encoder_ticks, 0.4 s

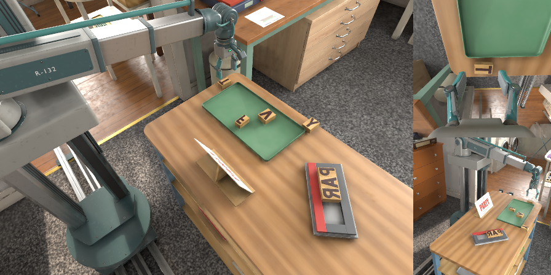R joints -87 81 134 154 0 -81 86, 86 737 78, 1 0 -100, 3 -100 0, 66. Torso joints 697. Camera 764 205 761, -53 31 -79, 60 80 -9
1054,2966,134,154,2043,1129,3023,66,697

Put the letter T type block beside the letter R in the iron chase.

1040,2956,136,156,2048,1141,3089,66,697
